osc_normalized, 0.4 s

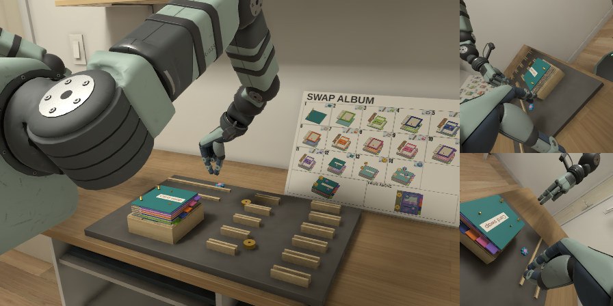R 532 -80 127, 0 0 -100, 9 100 0, 0, tips 13 32 104, 14 45 105, 5 37 62, -8 33 56. L 457 180 140, 0 -1 -100, 1 100 -1, 81, tips 13 11 103, 20 -89 104, 5 -89 105, -8 -34 55. Base. Camera -209 -526 470, 83 45 -33, 47 -88 -3

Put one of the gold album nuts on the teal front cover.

[0.194, -0.214, -0.226, 0.005, -0.006, 0.289, 0.43, 0.000, -0.063, -0.002, -0.001, 0.069, -0.008, 0.000, 0.000, 0.000, 0.000, 0.000, 0.000, 0.003, -0.001, -0.001, 0.000, 0.000, 0.000, -1.00, 0.000, 0.000, 0.000, 0.000, 0.000, 0.000, 0.000, 0.000, 0.000, 0.000, 0.000, 0.000, 0.000, 0.000, 0.000]
